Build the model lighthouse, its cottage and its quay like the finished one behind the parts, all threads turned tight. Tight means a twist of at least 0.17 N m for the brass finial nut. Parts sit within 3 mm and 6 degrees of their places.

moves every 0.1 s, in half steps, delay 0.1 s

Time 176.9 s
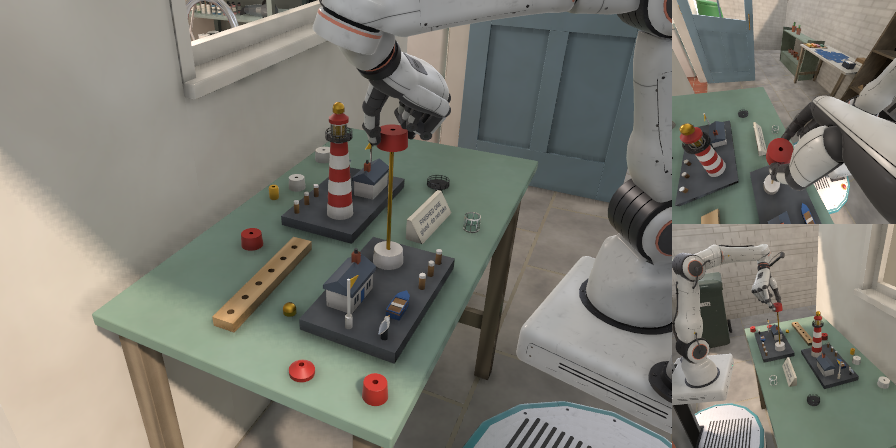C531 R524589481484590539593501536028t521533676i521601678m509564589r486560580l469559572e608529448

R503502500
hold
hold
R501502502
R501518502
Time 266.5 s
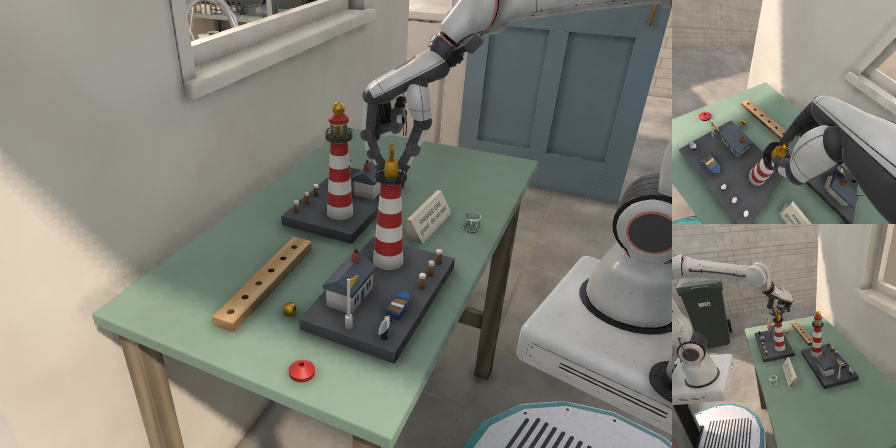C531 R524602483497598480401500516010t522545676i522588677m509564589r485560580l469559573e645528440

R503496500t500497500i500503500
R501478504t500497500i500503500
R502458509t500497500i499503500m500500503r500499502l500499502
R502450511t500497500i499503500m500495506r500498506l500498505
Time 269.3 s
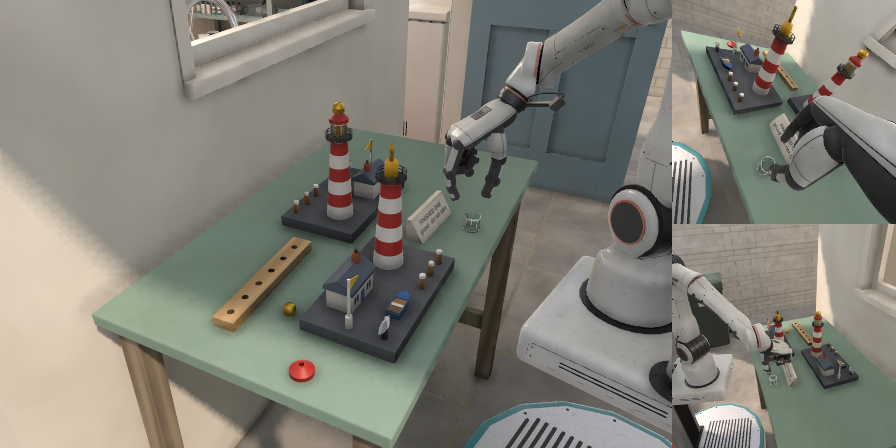C531 R572641523500599490401498485029t521531677i522602679m509562605r486557594l469555584e628526453

R507526499
R503508500
hold
hold
hold
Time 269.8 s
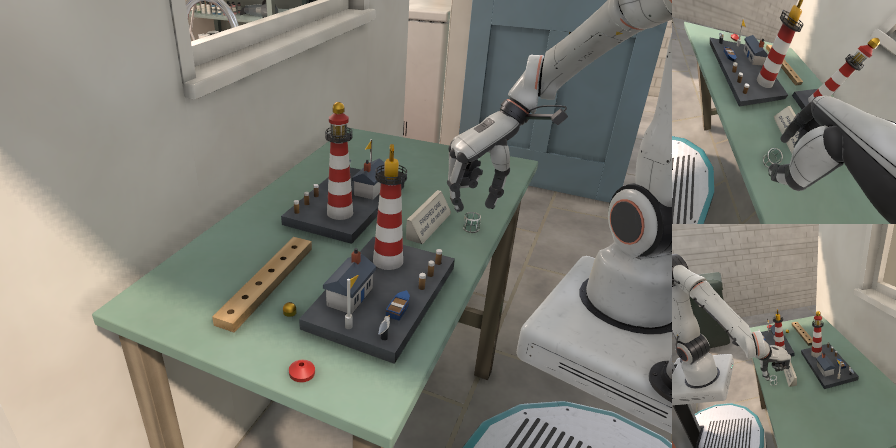C531 R574646523501599490401499485029t521531677i522602679m509562605r486557594l469555584e628527456

hold
hold
R499498498
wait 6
R500514500
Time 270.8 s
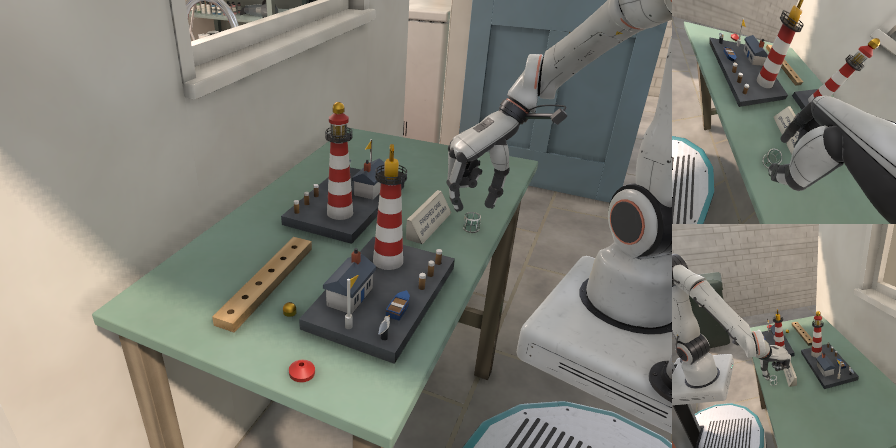C531 R574646523501599490401500485029t521531677i522602679m509562605r486557594l469555584e628527456

R500528500
R500534500
R500532500
R502524499
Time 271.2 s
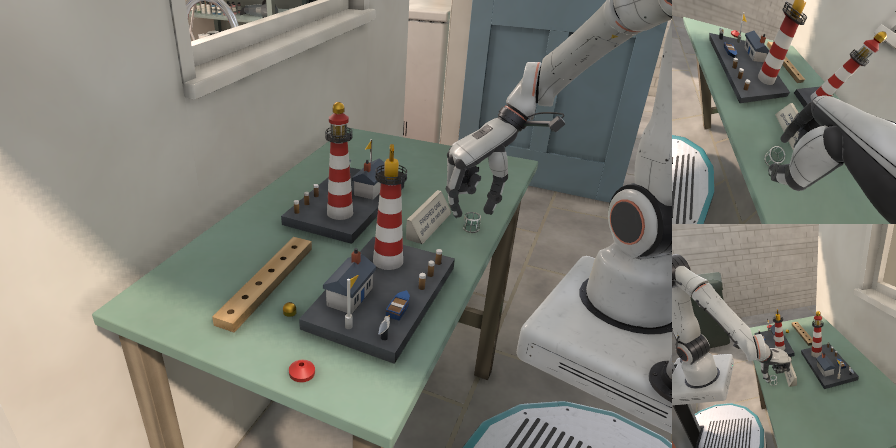C531 R573651523501599490401500485029t521531677i522602679m509562605r486557594l469555584e627527460

R502512499
hold
R500500500
hold
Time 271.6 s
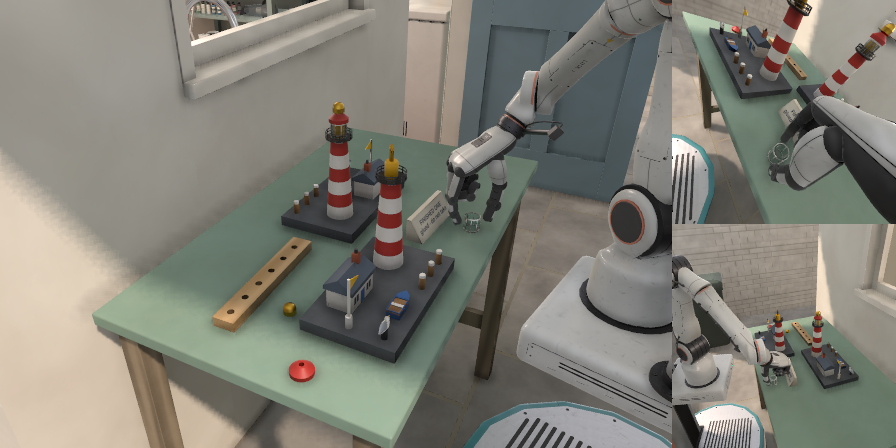C531 R573655523501599490401500485029t521531677i522602679m509562605r486557594l469555584e626527462

hold
Rt500505500i499495500
Rt501511500i500489500
Rt500504499i500496499
Rt501507499i501493498m500500498r500500498l501500499
Rt500503500i500494500m500500501r501500500l501500500
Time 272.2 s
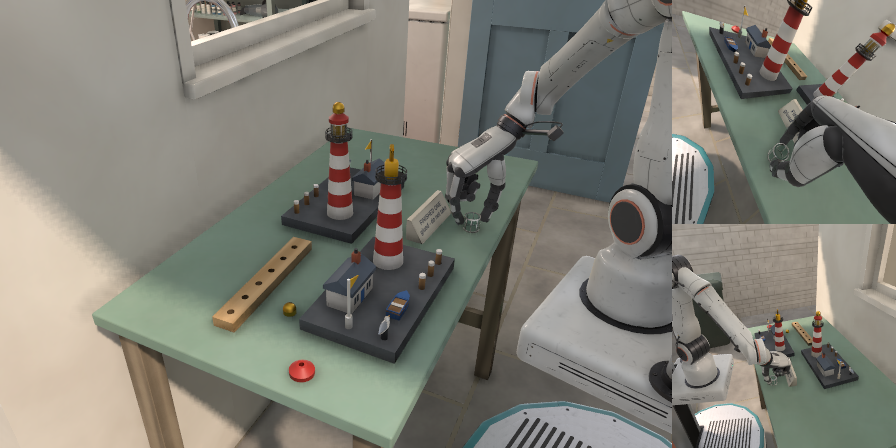C531 R573654523501599490401500485018t522539677i522594679m509562605r486557594l469555584e626527462

Rt500502500i500497500m500500501r500500501
Rt499499500i499501500m500500501r500500501
Rt500503499i500498499m500500498r499500498l500500499
Rt501508498i501494498m500499495r500500496l501500496
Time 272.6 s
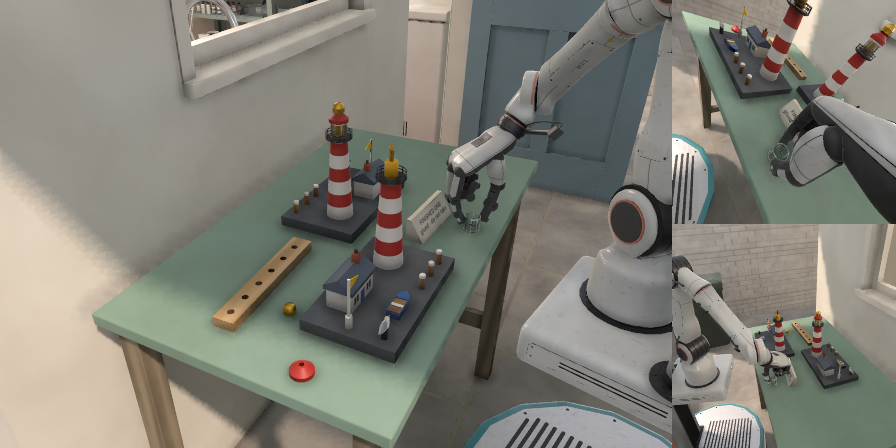C531 R573654523501599490401499485016t521539677i522592678m509562606r486557594l470555584e626527462

Rt501508498i501493498r500500496
Rt501509498i501491498m500500495r500500496l501501496
Rm500500495r500500496l501501496
Rr500500496
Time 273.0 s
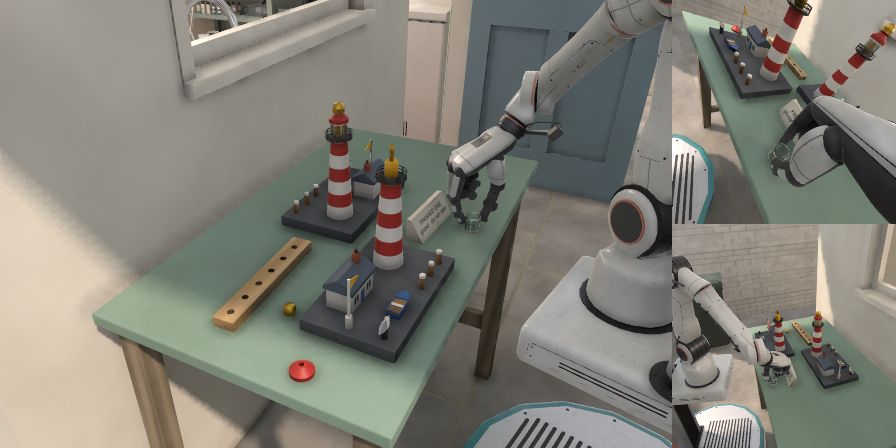C531 R573654523501599490401499485014t522541676i522591678m509562600r486557589l470556579e626527462

Rm500500496r500501496l500501497
Rm500500496r500501496l500501497
R500496500
R500478500m500500496r499501496l500501497
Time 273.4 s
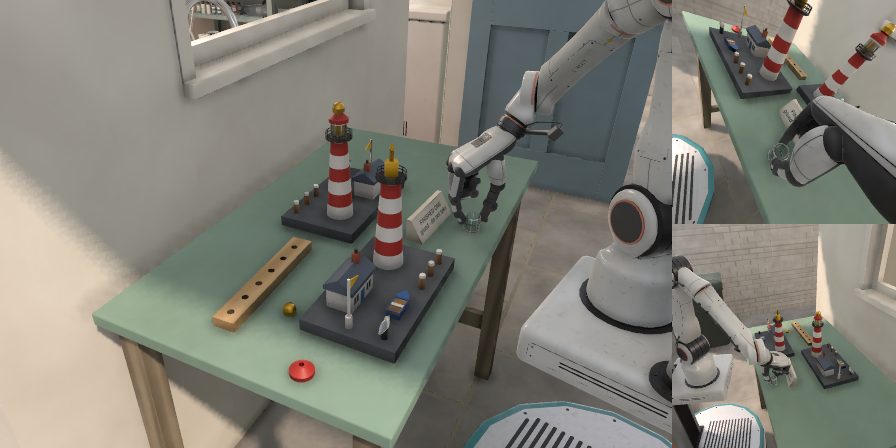C531 R573654523501599490401499485014t522541676i522591678m509562594r486558584l470557575e626527462

R499454498
R495428494t500509498m500501497r499502498l500501498
R487414488499500498500
R474406480m500502498r500502499l500501499
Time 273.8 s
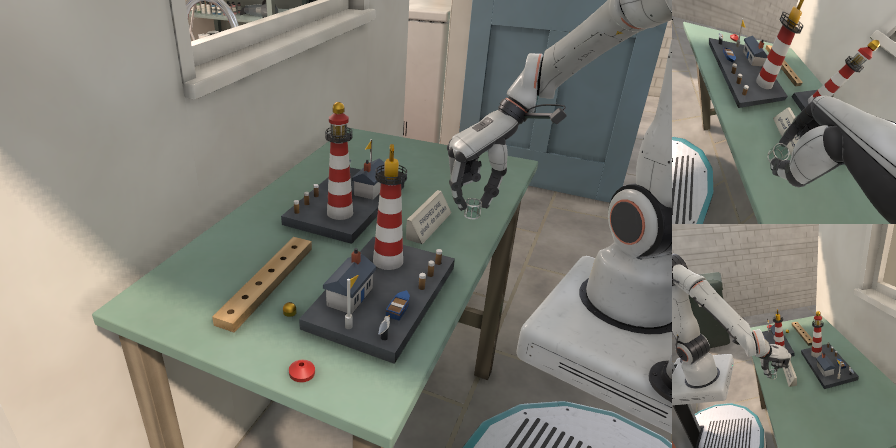C531 R572643522501600490401499485014t522541676i522591678m510562590r486559581l469559573e628527455

R465406472
R457410466498498501500
R453412464
R451416463497498500500
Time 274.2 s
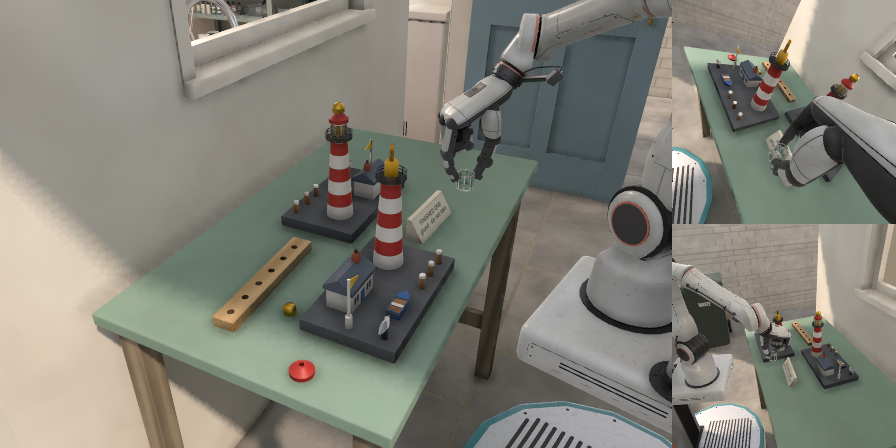C531 R564623516501600491401500484015t521541676i522591678m510564589r486560580l469559572e632527443

R447416458497498500500
R446418457498498501500
R446420457498498501500
R445422455498498501500
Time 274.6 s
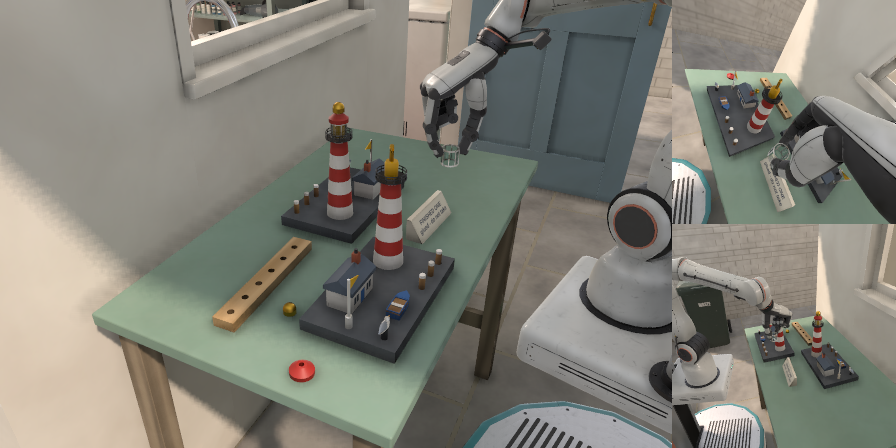C531 R553605506502600490401500483015t521541676i522591678m510564589r486560580l469559572e637528437

R443426454
R441424454
R441428454498498501500
R438432451
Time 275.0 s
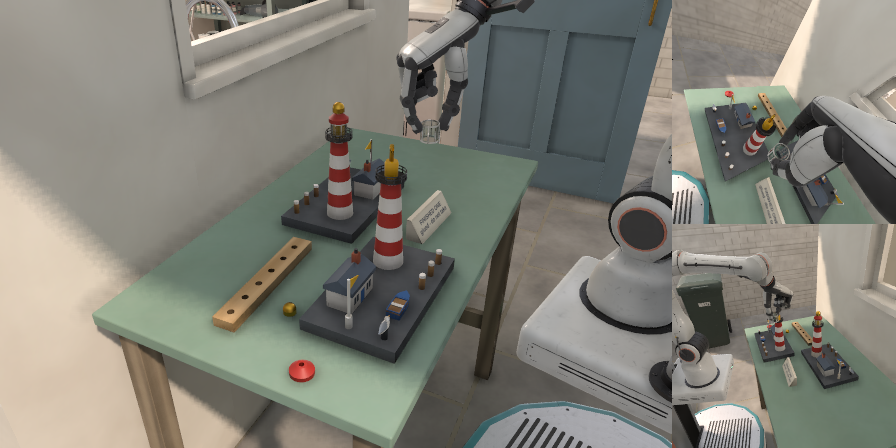C531 R540588496503599490402501482015t521541676i522591678m510564589r486560580l469559572e640528438

R437442449
R437466449500498503500
R443498454
R465524472498500504500
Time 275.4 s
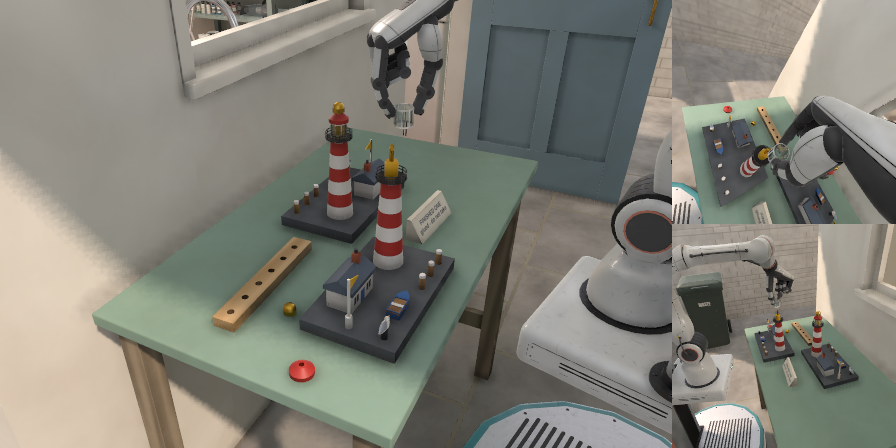C531 R527578485503599491402501480015t521541676i522591678m510564589r486560580l469559572e639527442

R488536489
R500526500
hold
hold
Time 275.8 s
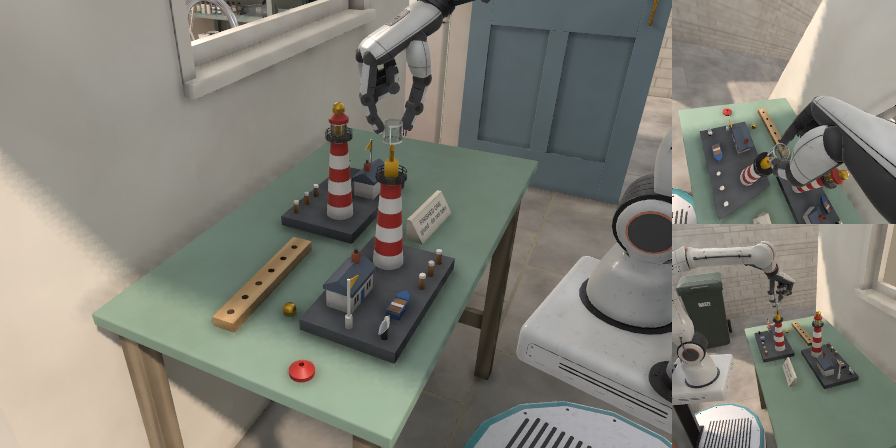C531 R523584482502599490402500481015t521541676i522591678m510564589r486560580l469559572e639527444

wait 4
R503500500
hold
R501500502
hold
hold
hold
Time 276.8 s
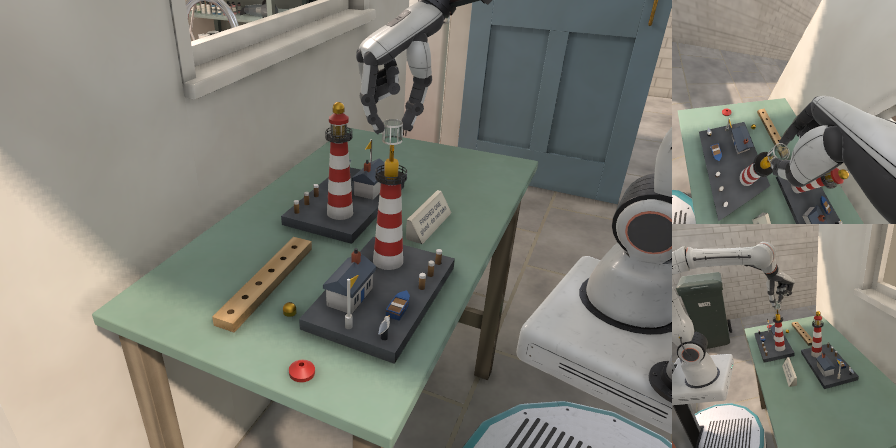C531 R523584483502599490402499481015t521541676i522591678m510564589r486560580l469559572e639527443

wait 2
R503518500
R504538499
R504544499501500502500
R502538499
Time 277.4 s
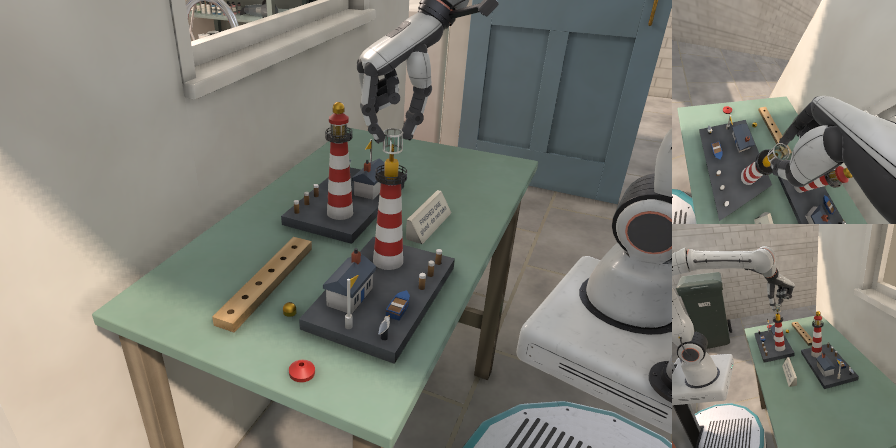C531 R524590482502599490402500481015t521541676i522591678m510564589r486560580l469559572e639527443

R502532499
R502530499t502508499r500501499
R503532500
R503532500
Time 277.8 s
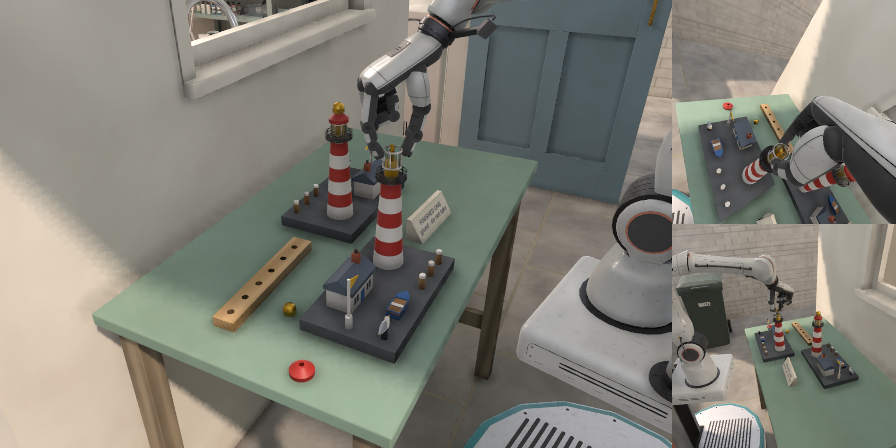C531 R524597482501600490402499481015t522541676i522591678m510564589r486561580l469559572e640527443

R501526502
R501516502
hold
hold
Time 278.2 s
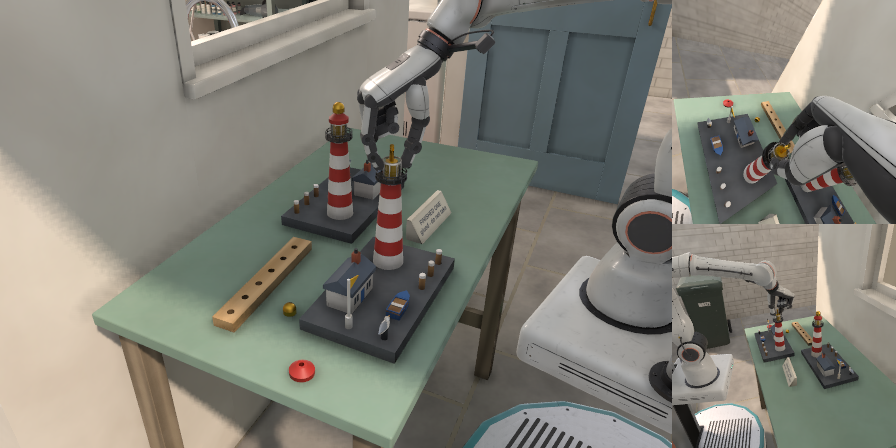C531 R523602482501600490402499481015t523541677i522591678m510564589r486561579l469559572e639527443

hold
hold
Rt500508498
hold
hold
R501500502
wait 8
Rt499504499i500496499
Rt500501500i500499500
Rt500499500i500501500
Rt500498500i500502500
Rt500498500i500502500
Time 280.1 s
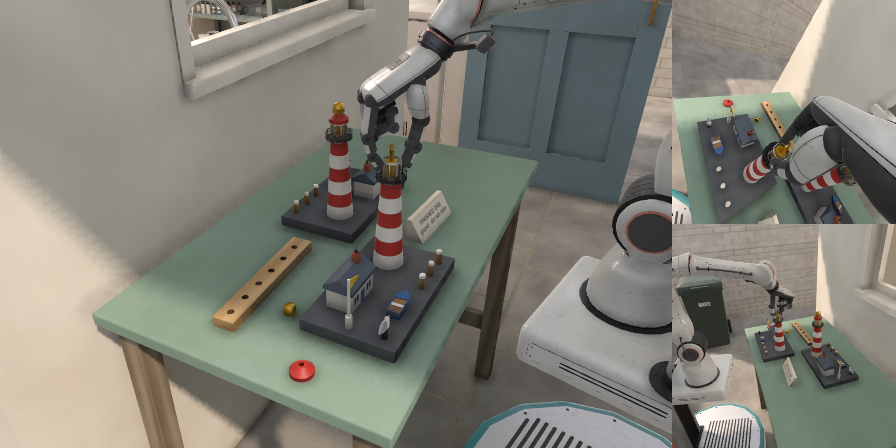C531 R524601483501600490402499481016t522540677i521592678m510564589r486561579l469559572e639527443

Rt500497500i500503500
Rt500493500i500507500m500498506r500498505l501498505
Rm500499508
Rm499499508r500496506l501497508
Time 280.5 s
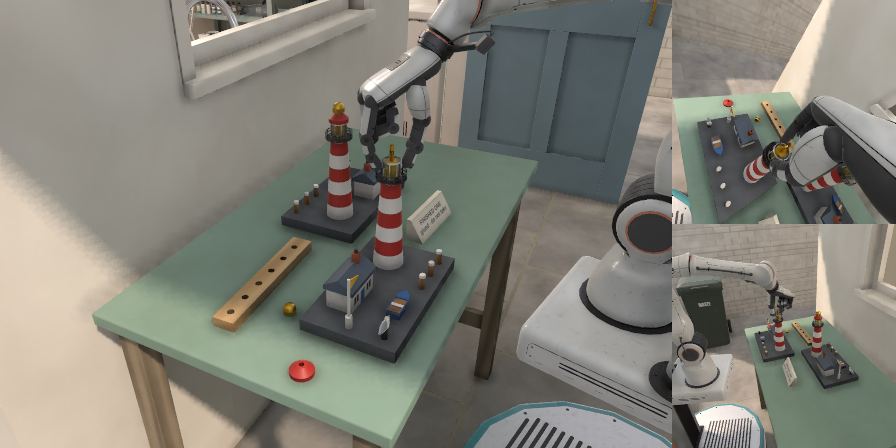C531 R524602483501600490402499481022t522536677i522596678m510563590r486560580l469559573e639527443

Rm499500509r500498507l500499505
R501486502m500500503r500499506l500500504
R503468503m500500503r500500506l501500502
R501454504m500500503r500500503l501500502
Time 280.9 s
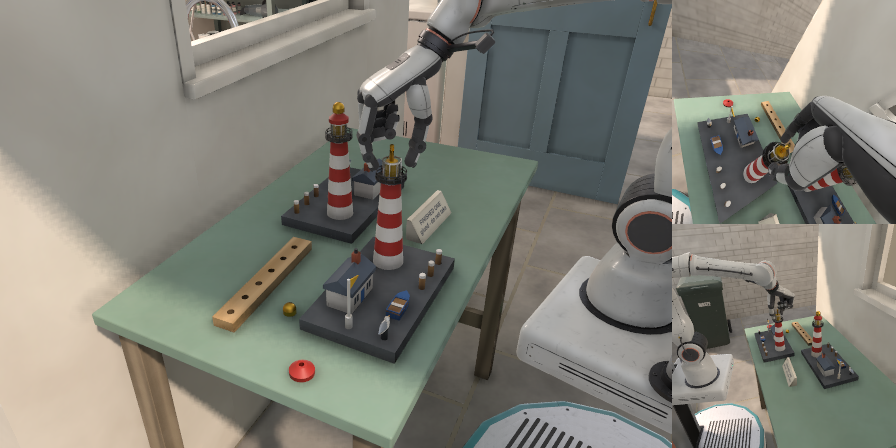C531 R523601483501600490402499481028t522532677i522601678m509562601r486557590l469557581e639527443

R500450506m500499505r500500503l500500502
R501460504m500500503l500500502
R503480503m500500502
Rl501499501
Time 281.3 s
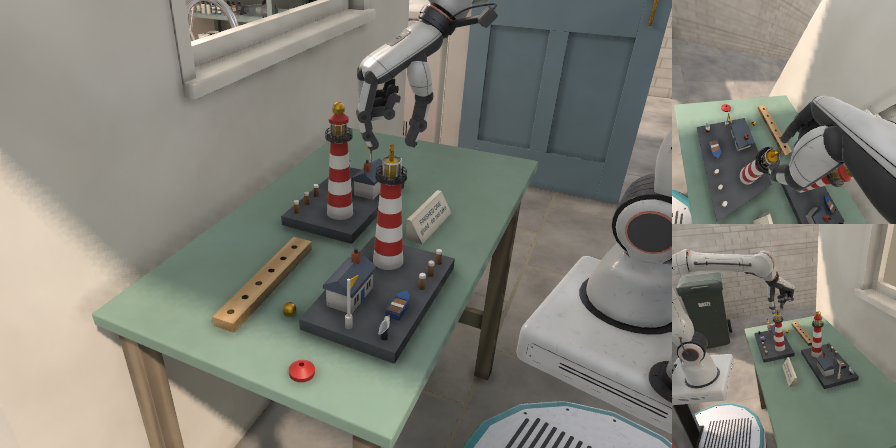C531 R524591483501600490402499481028t522532677i522601678m509561605r486557594l469556583e640527443

Rl501499501
hold
Rt499499501i499502501
Rt499489502i499514502
Rt499474502i499525502
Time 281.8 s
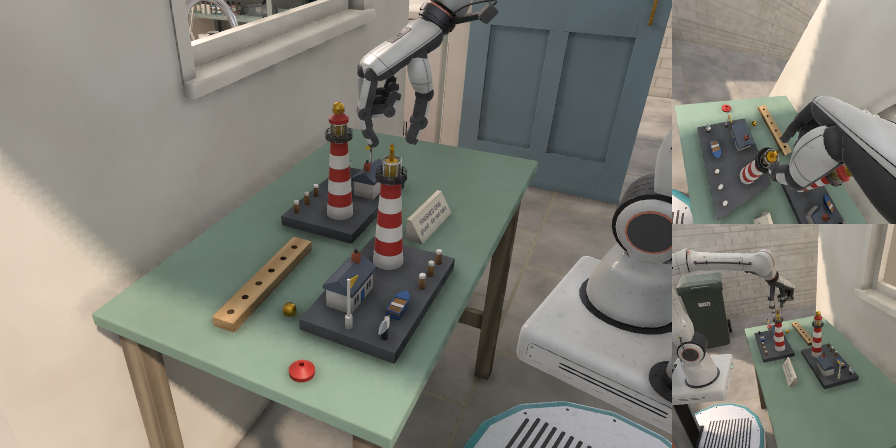C531 R524591483501600490402499481030t522531677i521603679m509561605r486557594l470555585e639527443

Rt500460499i500538498
Rt501468498i501533496
Rt500478496
hold
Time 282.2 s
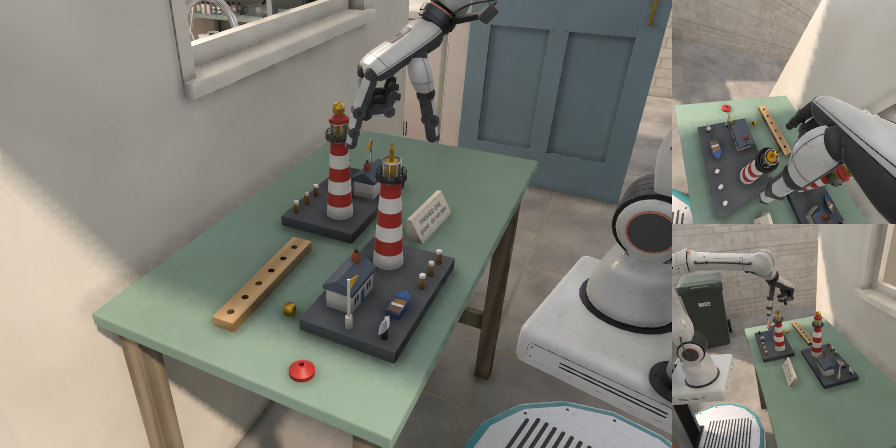C531 R524591483501600490402499481092t521490677i521645677m509561605r486557594l470555585e639527443

Rt500496499
hold
R491500505t501504501i500490502
R472500517498498501500t500510502i500484502
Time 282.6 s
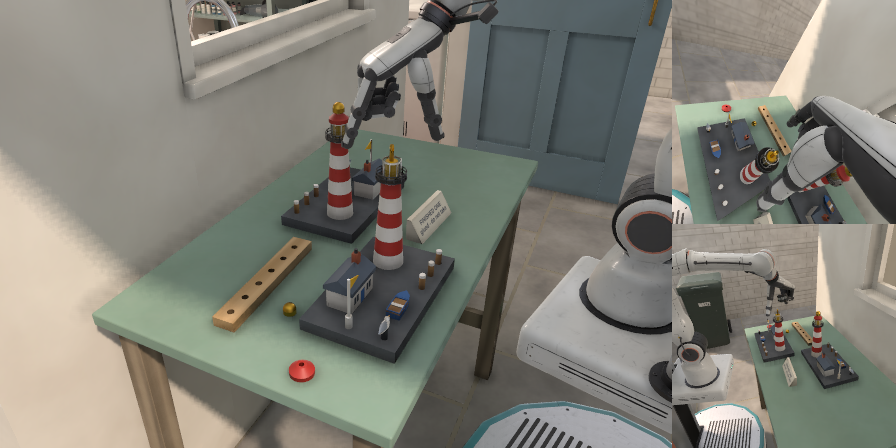C531 R523591484501600490402499481099t521485675i521648676m509561605r486557594l470555585e639527443

R446500526t500514501i500484501
R421500535500496500500i500489500
R406500532503494500500t500507500i500490500
R395500523503492503500i500489500
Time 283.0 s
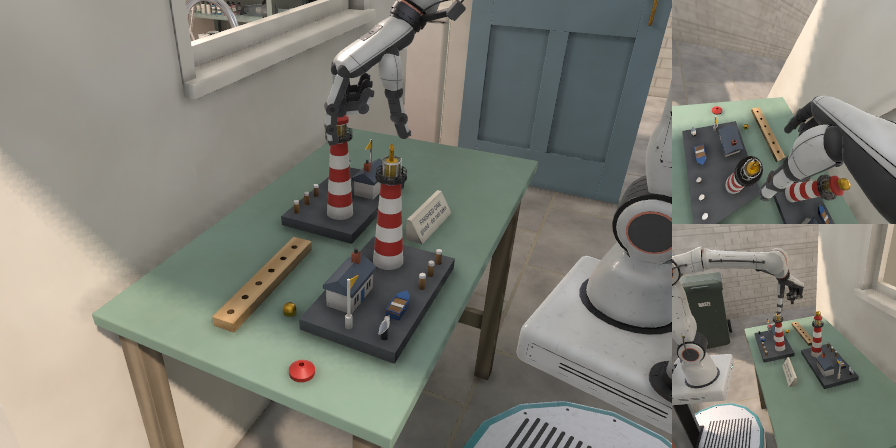C531 R510591489502599490402500478073t522500679i522628678m509561605r486557594l470555585e629526450

R392498504503490503500t500502498i500489500
R393500485503490503500t500508499i500489497
R397500465503490503500t500511500i500489489
R407498446504490505500t500512500i501488481
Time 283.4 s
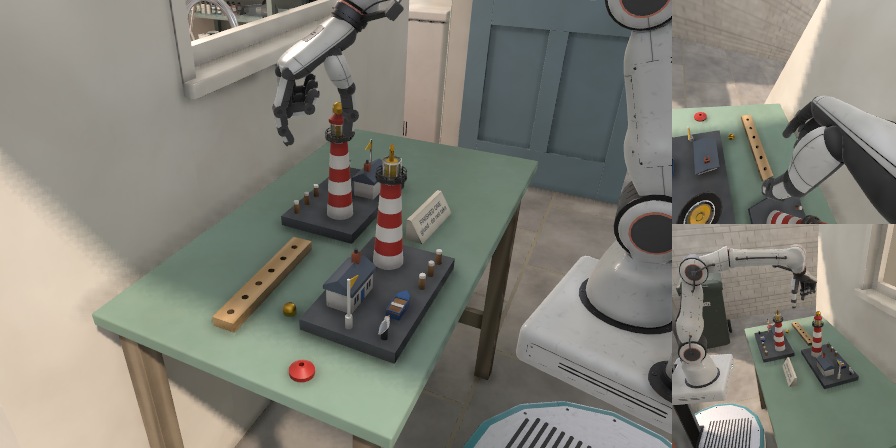C531 R486591489503600492404500471060t522506677i522612676m509561605r486557594l470555585e608530461

R418496428502490506500t500512500
R428494415502490506500t500511496i501497491
R437498407501490504500t500510492i501499496
R444502400501490504500t500511484
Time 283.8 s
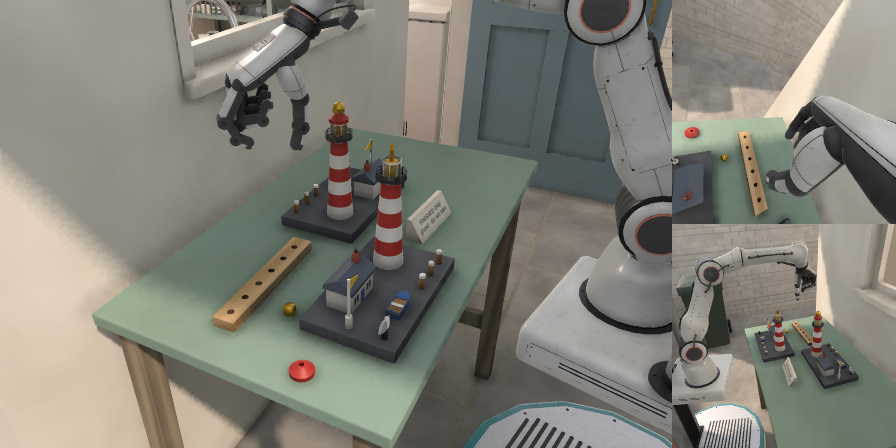C531 R468591474503600494407500463040t522521675i523602658m509561605r486557594l470555585e595534462

R453508398501490504500t501510486i500498498
R461516396503490503500t500507499i500496499m500500498r500500498l500500499
R474528398501490504500t500498502i499500500m500501500r499500500l500500501
R485542398501488504500t501500493i500501500m500500501l500500501
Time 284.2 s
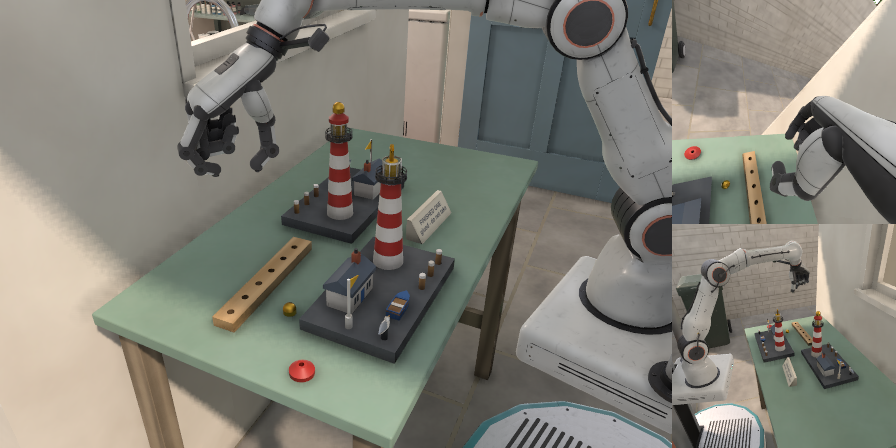C531 R458594452503600496410501456027t522532664i524599656m509562604r486557593l470555584e586538458

R502556405501488504500t500500496i500499500m500500501r500501500l501500500
R521568418501490504500t500499497i500501500
R537576430500490503500t500500496
R549582444500488503500t501501495
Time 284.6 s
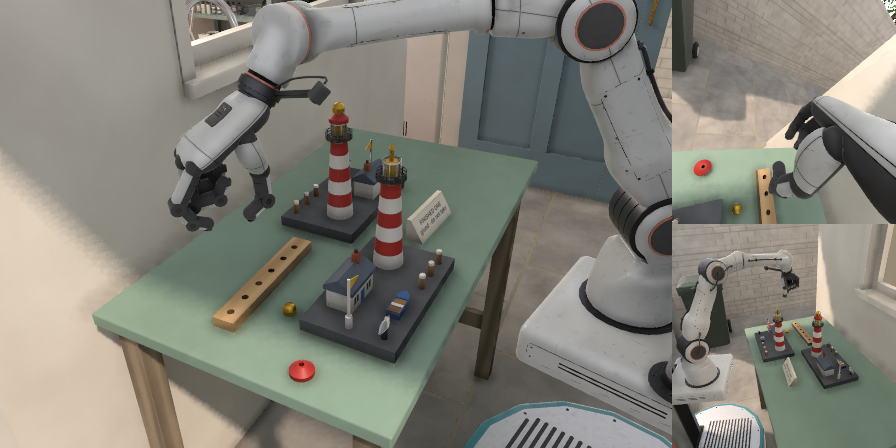C531 R459608433501600498414500449029t523531659i523600656m509562605r486557593l470555584e586538452

R557588455501488502500r500500501
R560586463501490502500
R562588464501490502500
R560590466501490502500
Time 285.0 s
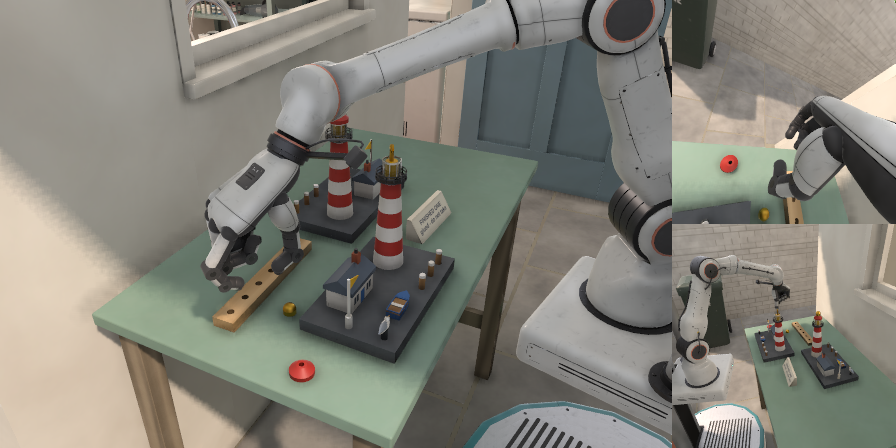C531 R470627423500600499419500442028t523532655i523601656m509562605r486557594l470555584e592535449

R556588470500492500500
R551586474500496500500
R541578480500498500500
R526564488
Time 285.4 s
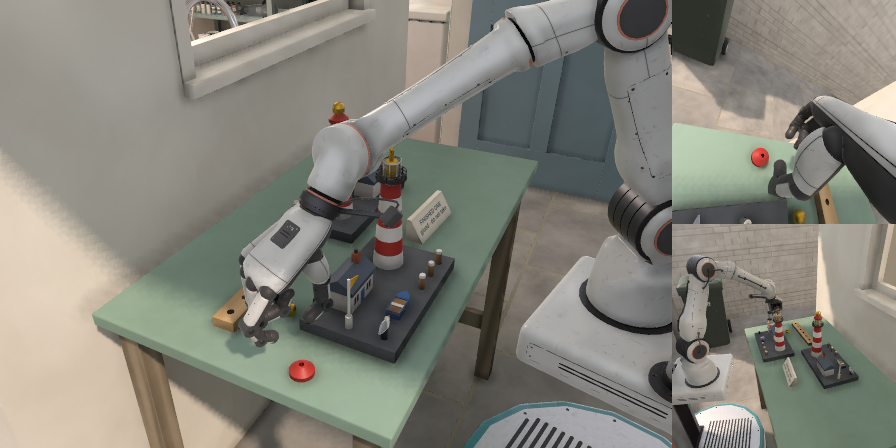C531 R481647417500600500422500438028t523532655i523601656m509562605r486557594l470555584e595533448

R513544494
R506518500
hold
R501496502
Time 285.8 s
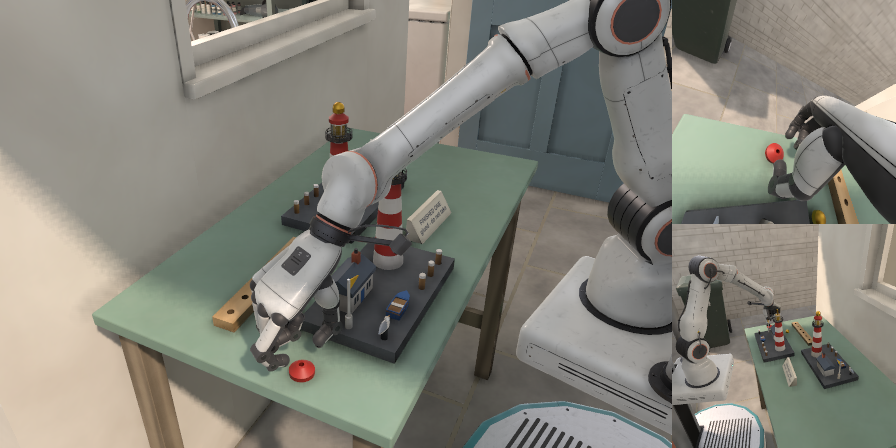C531 R483655416500600500422500438028t523532655i523601656m509562605r486557594l470555584e593534447

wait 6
R502496499
hold
hold
hold
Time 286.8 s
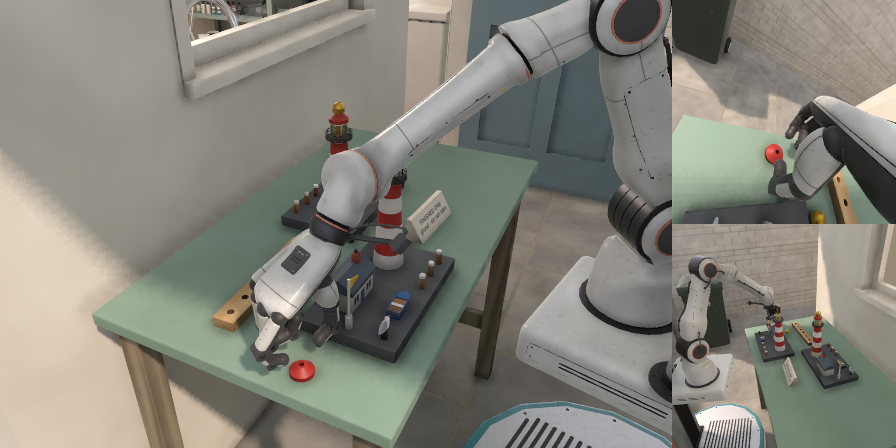C531 R483654415500600500422500438028t523532655i523601656m509562605r486557594l470555584e593534447

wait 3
R501512502
R500526500498500501500
R500534500
R501532502
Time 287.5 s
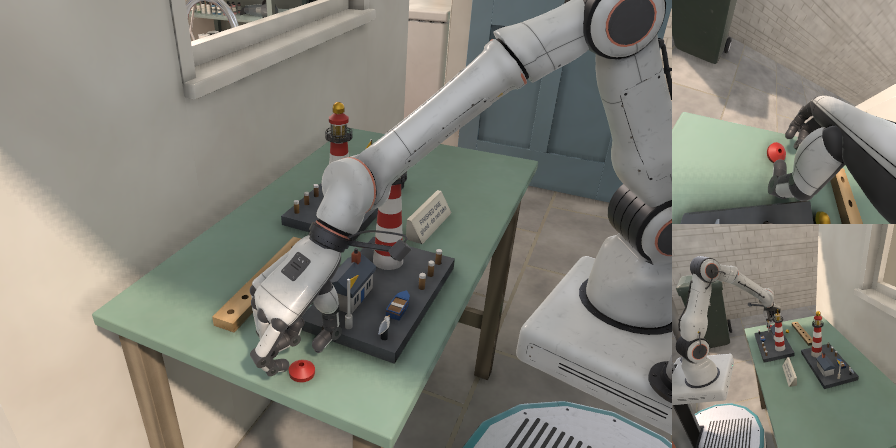C531 R483658415500600499422499438028t523532655i523601656m509562605r486557594l470555584e591535447

R501520502
R503510500
R503502500
hold
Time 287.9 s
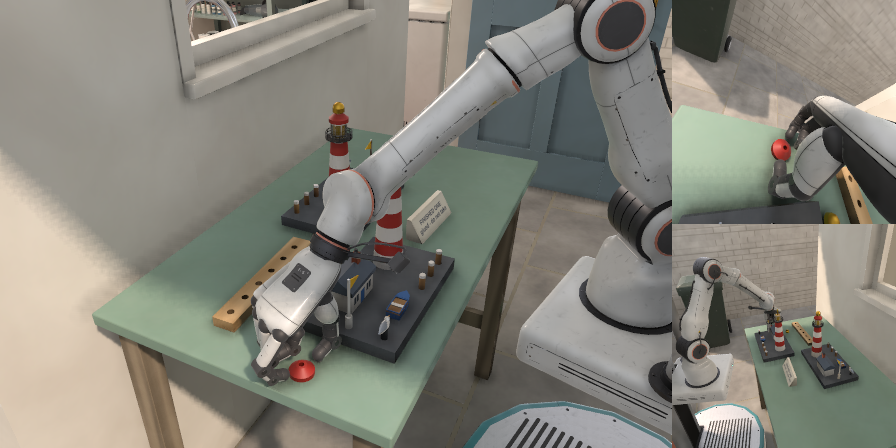C531 R483663415500600499422499438028t523532655i523601656m509562605r486557594l470555584e588537447

hold
R501500502
R501506502
R503510500
R503508500
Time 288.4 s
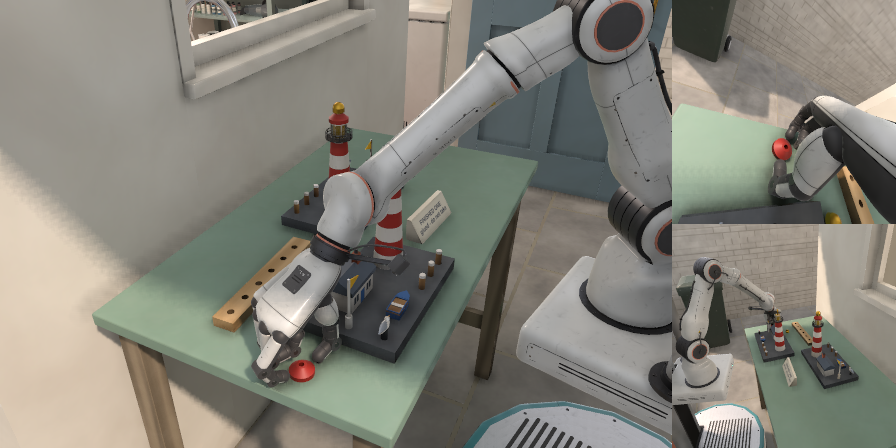C531 R483664415499600499422499438028t523532655i523601656m509562605r486557594l470555584e588537447

R503498500
hold
Ri500500501
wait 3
R503496500t500504500i500498500
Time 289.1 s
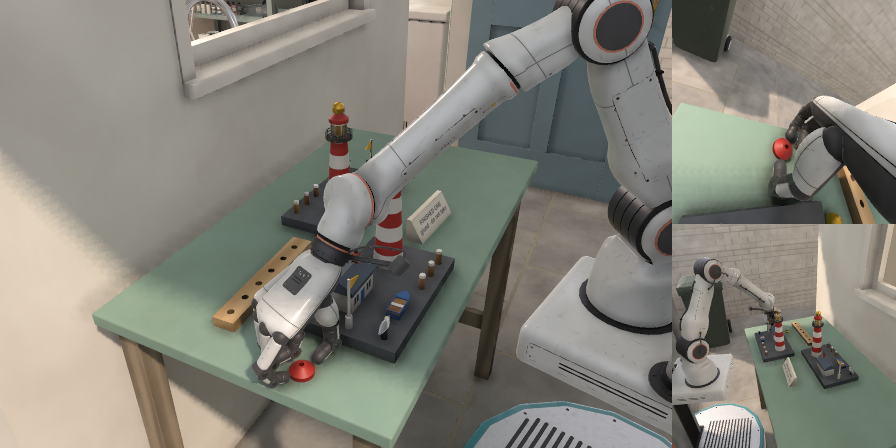C531 R483664415499600499422499438028t523532655i523601656m509562605r486557594l470555584e588537447

R503492500t501510500i501493500
Rt501513500i502488500
Rt500504500i500496500
R500498500t500500499i500499499m500500499r500500499l500500499
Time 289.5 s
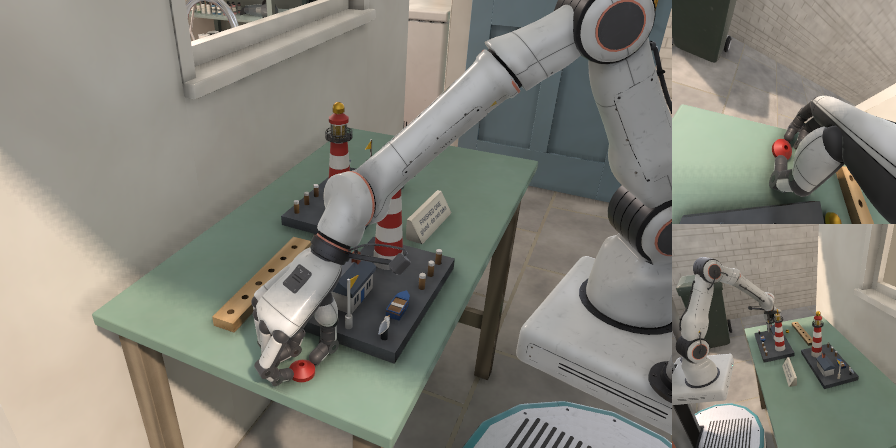C531 R483663415499600499422499438017t524540655i524595657m509562605r486557594l470555584e588537447

Rt500501498i500499498m500500496r500500496l500501497
Rt501503498i501497498m500499495l500500496
Rm500500495r500500496l500500496
Rt500504499i500496499m500500495r500500496l500501497
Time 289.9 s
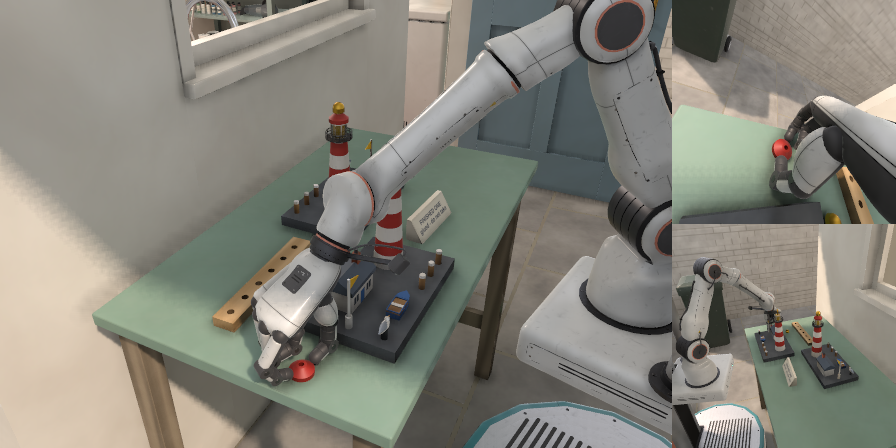C531 R483663415500600499422499438017t524539654i524595656m509561601r486557590l470556581e588537447

Rt500505499m500500496r500500496l501501497
Rt500506499i500495499m500500496r499501496l501501497
Rt501506498i501494498m500500496r499501496l500501497
hold
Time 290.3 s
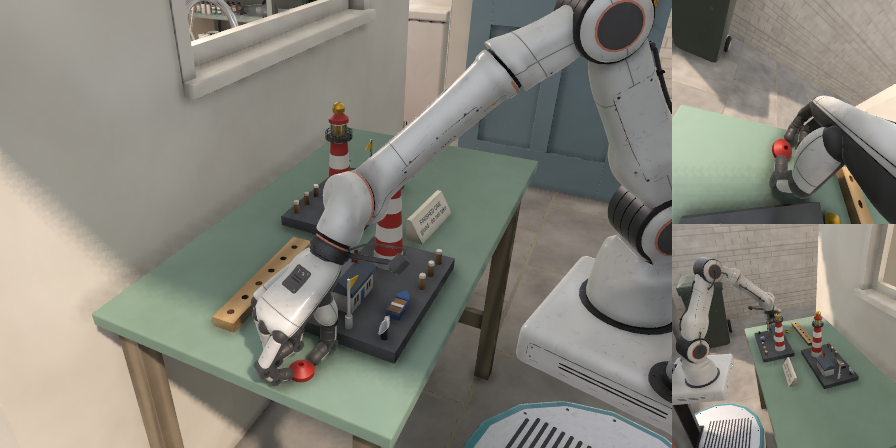C531 R483663415499600499422499438017t524540655i524595656m509562596r486558586l470557577e588537447

Rt501507498i501493498m500501496r500501497l500501497
R503494500
R503476500m500501497r500501497l500501498
R501454502
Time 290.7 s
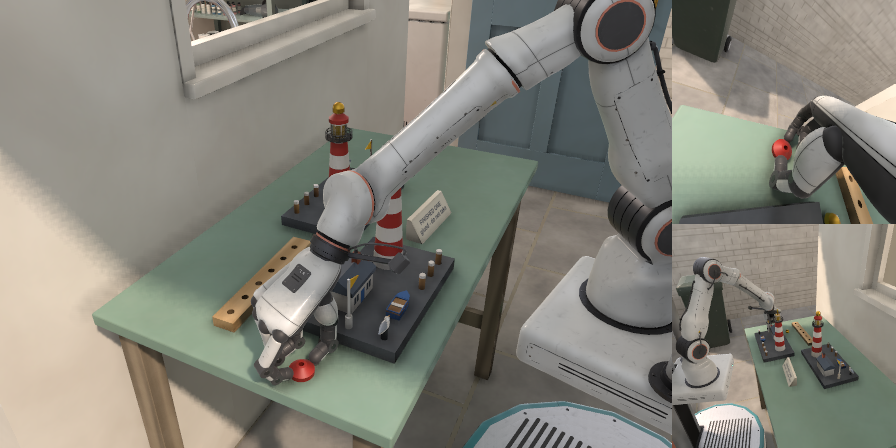C531 R483662415500600499422499438018t524540655i524595657m509563591r486559582l469558574e588537447

R501428502500502500500i501493497m500501498r500502498l500501499
R500408500500504500500
R500396500500508500500
R501394502500514500500
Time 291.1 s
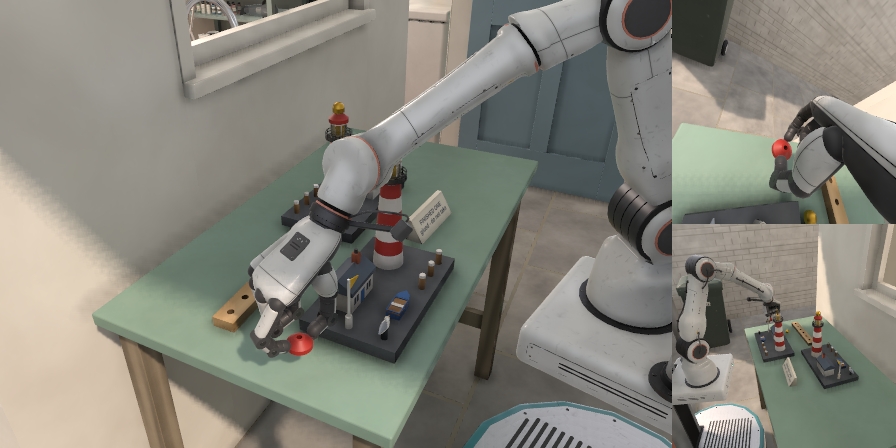C531 R483646415499600499420499439018t524540655i524594656m509564589r486560580l469559573e596533447

R500392500502516499500
R502392499502516499500
R501392502500516500500
R504392505500516500500
